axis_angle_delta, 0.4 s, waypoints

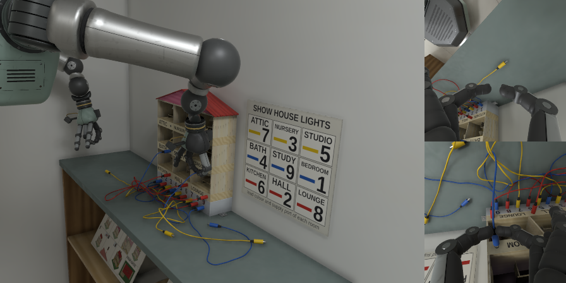R 520 -167 148, 16 9 -98, 5 99 10, 2, tips 0 -12 129, 23 90 138, 0 8 130, -23 90 138. L 427 387 130, 16 -20 -96, 75 66 -1, 12, tips 0 16 129, 23 -102 129, 0 -14 131, -23 -103 129. Base. Camera -169 -1054 542, 62 74 -25, 77 -63 4

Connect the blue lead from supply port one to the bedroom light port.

right position: 0.2 0.0 -0.1; rotation: -0.15 -0.99 0.04 0.9; gripper: 0.0; thumb: 0.0 0.2 -0.1; index: 0.0 0.0 0.0; middle: 0.0 -0.3 -0.1; ring: 0.0 0.0 0.0
left position: 0.0 0.0 0.0; gripper: 1.2; thumb: 0.0 0.0 0.0; index: 0.0 0.0 0.0; middle: 0.0 0.0 0.0; ring: 0.0 0.1 0.0
